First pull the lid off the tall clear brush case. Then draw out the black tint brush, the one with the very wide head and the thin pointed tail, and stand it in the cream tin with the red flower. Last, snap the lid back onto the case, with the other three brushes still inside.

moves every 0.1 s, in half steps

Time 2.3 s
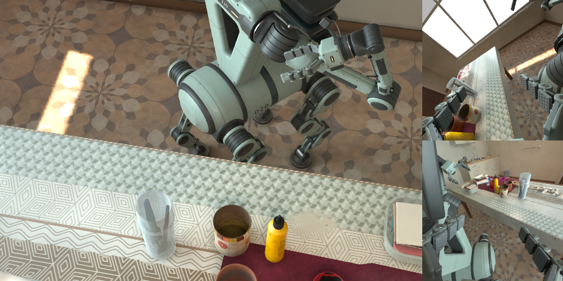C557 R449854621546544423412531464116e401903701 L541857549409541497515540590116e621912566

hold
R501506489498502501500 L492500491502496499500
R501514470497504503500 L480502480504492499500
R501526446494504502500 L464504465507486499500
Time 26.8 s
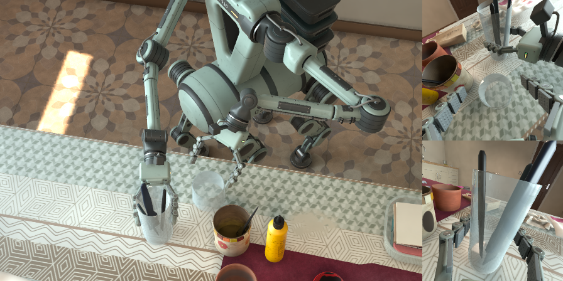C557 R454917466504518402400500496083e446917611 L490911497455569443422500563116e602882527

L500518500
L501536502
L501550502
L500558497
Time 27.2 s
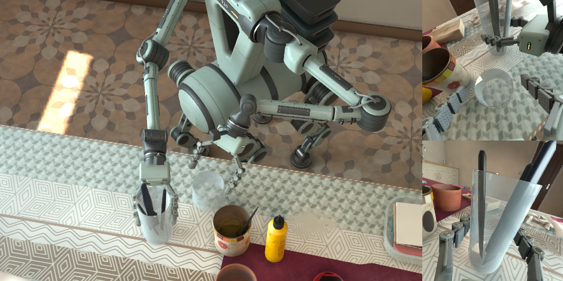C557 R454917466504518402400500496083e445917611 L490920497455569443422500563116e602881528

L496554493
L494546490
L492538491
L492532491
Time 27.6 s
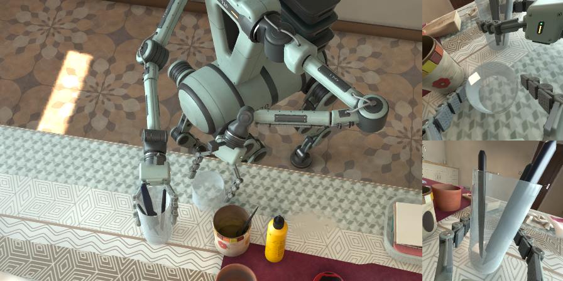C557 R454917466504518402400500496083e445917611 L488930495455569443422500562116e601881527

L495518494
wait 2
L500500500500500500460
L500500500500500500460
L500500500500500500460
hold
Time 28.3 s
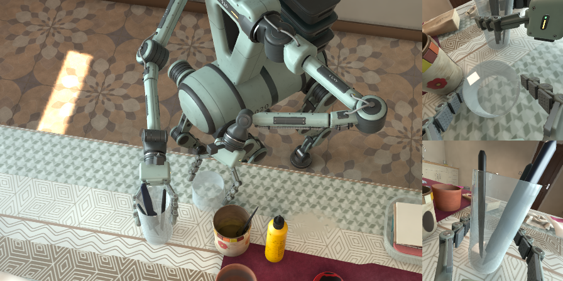C557 R454917466504518402400500496083e445917611 L488931495455569444422500563116e600881526

hold
L500500500500500500460
L500500500500500500460
L500500500500500500490
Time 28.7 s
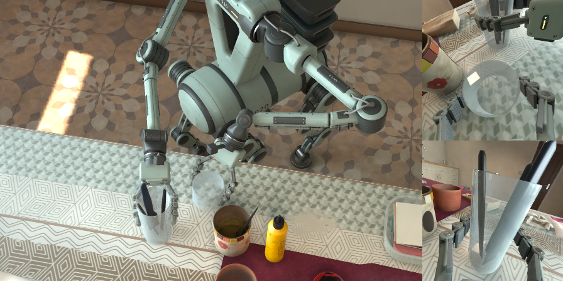C557 R454917466504518402400500496083e445917611 L488931495455569444422500563095e600881526

L500500500500500500490
L500500500500500500490
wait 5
L499480498
L496456498
L495432497
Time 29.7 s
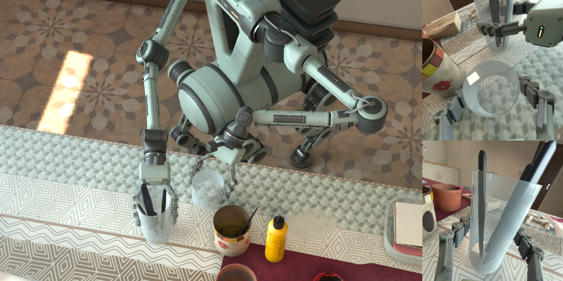C557 R454917466504518402400500496083e445917611 L488926495455569444422500563095e600881526

L492416494
L491404492
L489400491
L489398491
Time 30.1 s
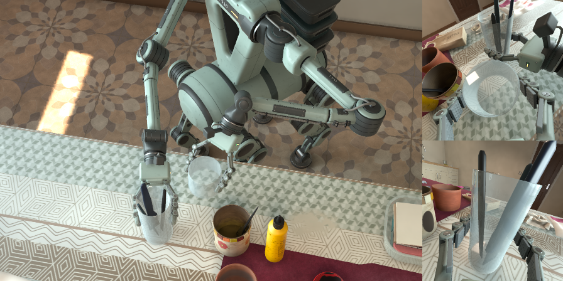C557 R454917466504518402400500496083e446917611 L486906493455569444422500563095e597881523

L488398492
L483402486
L475406480
L460414469e430476465
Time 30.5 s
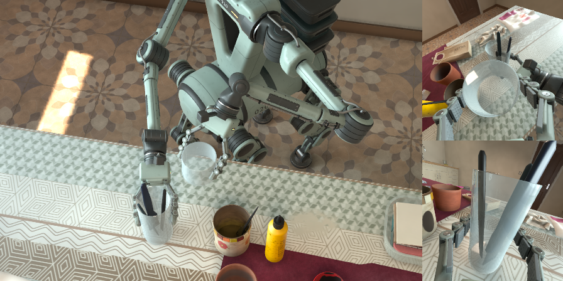C557 R454917466503518402400500496083e446917611 L482884490455570444422500563095e586879516

L446426459e426468466
L434450448
L425474441
L420492437
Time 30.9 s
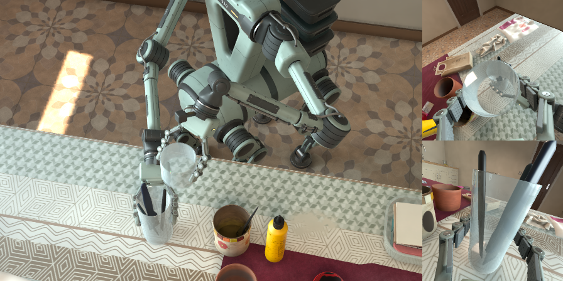C557 R454917466503518402400500496083e446917611 L468872479455570444422500563095e568873509

L421500439
L433508447
L449514459
L473526478
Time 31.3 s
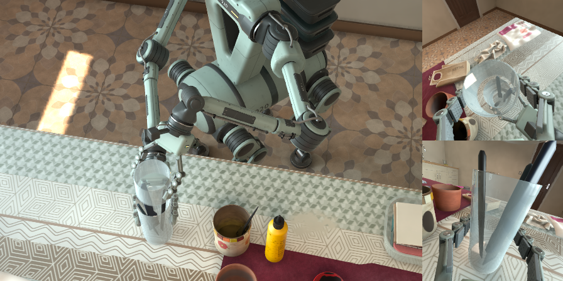C557 R454917466503518402400500496083e446917611 L453873468455570444422500563095e555871506

L492536494e511508501
L502538499e517510501
L502534499e514510501
L500522500e508506501
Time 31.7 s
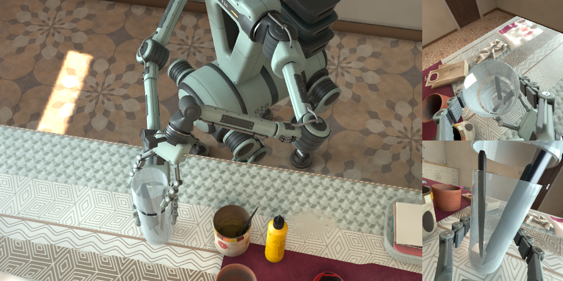C557 R454917466504518402400500496083e446916611 L452880467455569443422500563095e557873506

Le503502500
hold
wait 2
L502506499
L500512497
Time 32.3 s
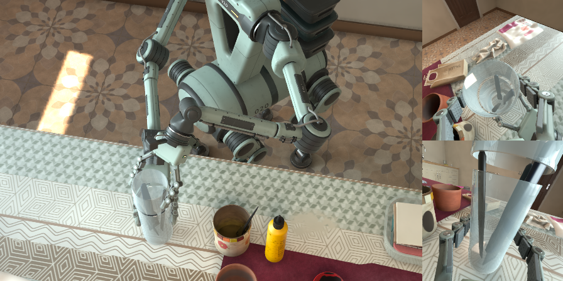C557 R454917466504518402400500496083e446916611 L452882467455569444422500563095e558874506

L500514497
L500512500
L501512502
L500514500
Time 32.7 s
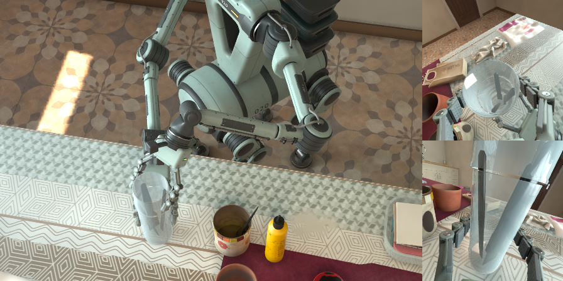C557 R454917466504518402400500496083e446916611 L452885467455569444422500563095e559875506

hold
L500502500
hold
hold
L500508500
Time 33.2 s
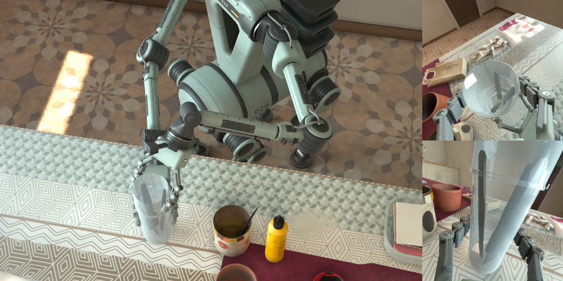C557 R454917466504518402400500496083e446916611 L452886467455569444422500563095e559875506

L499518498
L497522497
L499524498
L499526498
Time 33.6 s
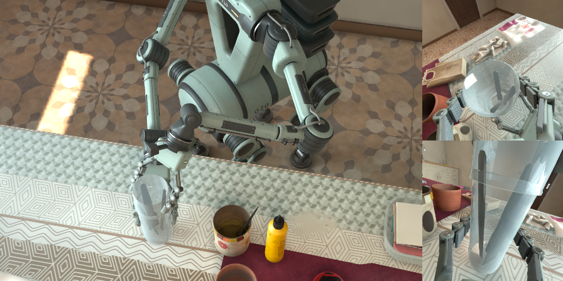C557 R454917466503518402400500496083e446916611 L452887467454568443422500563095e560876506

hold
hold
R500500500499500498533 L499512498
L500502500
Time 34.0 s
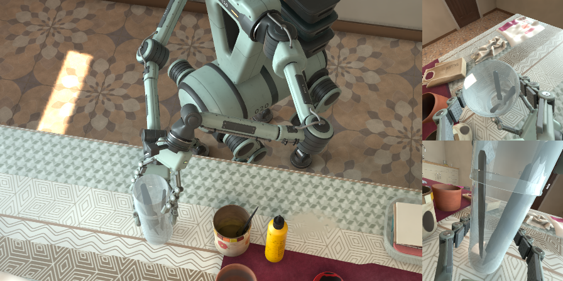C557 R454917466504518402400500496083e446916611 L452887467454568443422500563095e560876506

L501500502
R500500503 L501498502
R497496521 L500494500
R498492544 L499490498
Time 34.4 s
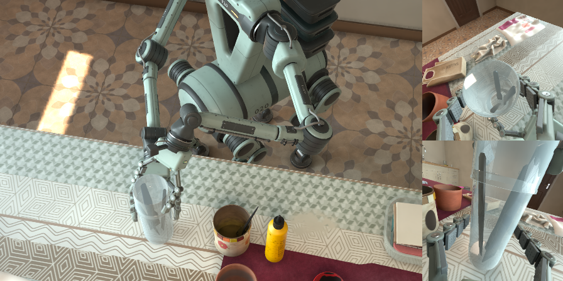C557 R453917470504518402400500497107e445918613 L452887467455569444422500563095e559876506

R498486571 L500486500
R498484586 L501488502
R497486576
R500490555 L500498500
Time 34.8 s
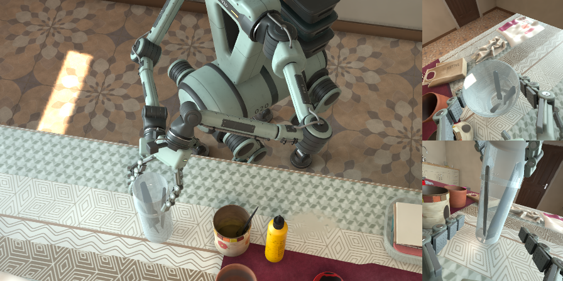C557 R453914486503517402400501497116e438930625 L452885467455569444422500563095e559875506

R501496528
R499500508
R500500500
hold
R500498503 L500498497
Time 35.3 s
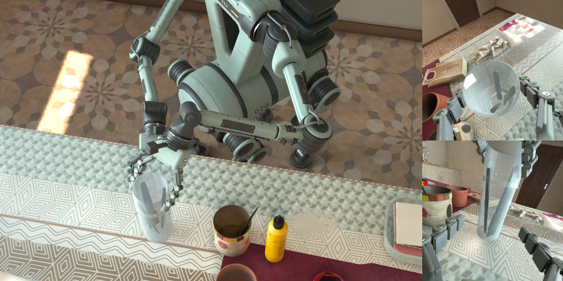C557 R453914489504517402400501496116e437932628 L452885467455569444422500563095e559875506

R499488517 L503492485
R499478535 L505486469
R499466554e471508530 L509488455
R498460565 L508496448e504494502
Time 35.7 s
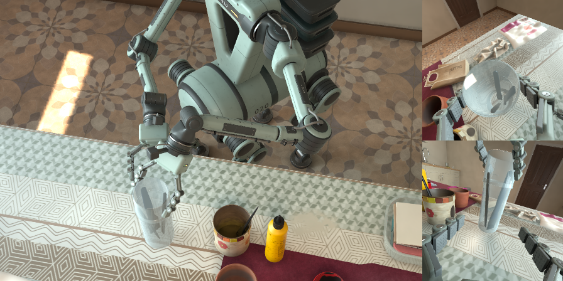C557 R453909496503517402400501497116e434934632 L453883461455569444422500563095e558875506

R498464559 L506508461e507496502
R501472544 L504516483
R500486521 L502520496
R500496506 L502514499
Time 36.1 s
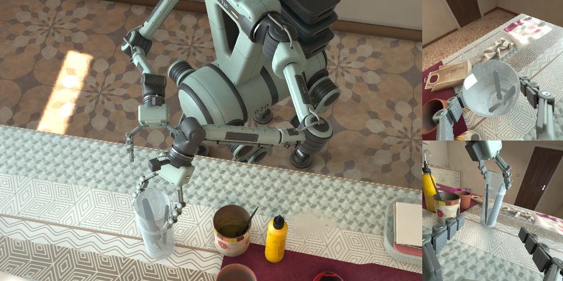C557 R452903506503517402400501497116e429935637 L454886455455569443422500563095e559875506

L501508502
hold
R500500500
hold
L500500500500500500521
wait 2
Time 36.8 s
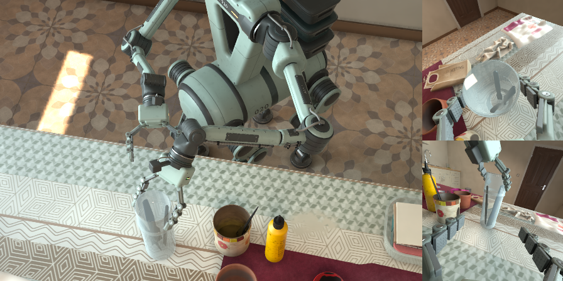C557 R452903506504517402400501496116e429934637 L454887455455569443422500563095e560875507

hold
hold
hold
hold
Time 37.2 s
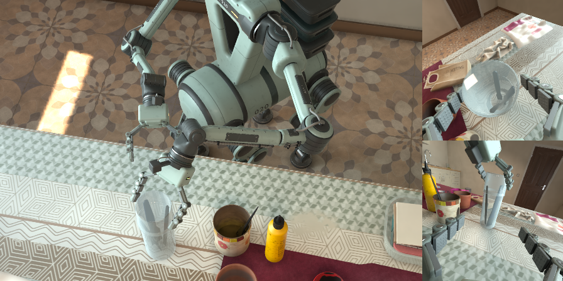C557 R452903506504517402400501496116e429934637 L454887455455569443422500563116e560875507

hold
L501498502
L507488508
L514474517
L522458529
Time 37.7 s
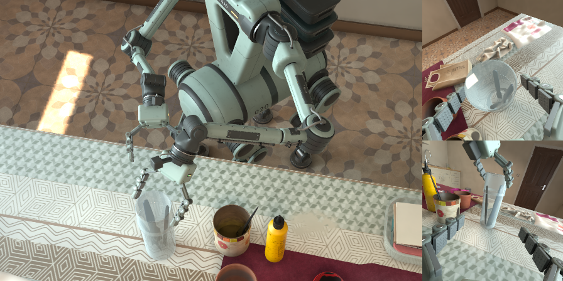C557 R452903506504517402400501496116e429934637 L456885457455569443422500563116e561875507

L529446536
L531436539
L531430539
L529430536
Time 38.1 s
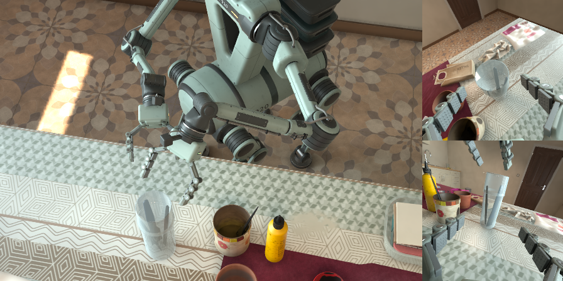C557 R452903506504517402400501496116e429934637 L462871466455569443422500563116e563872508

L525434532
L519450526
L513466518
L507482508
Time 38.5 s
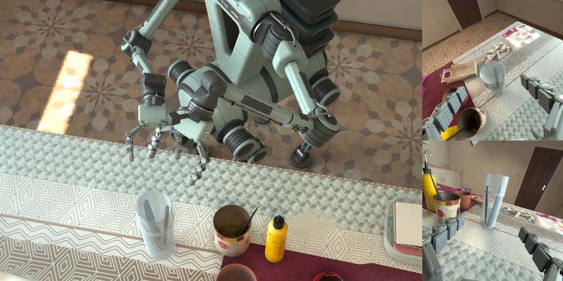C557 R452903506504517402400501496116e429934637 L467860471455569443422500563116e562869508

L501494502
hold
hold
hold
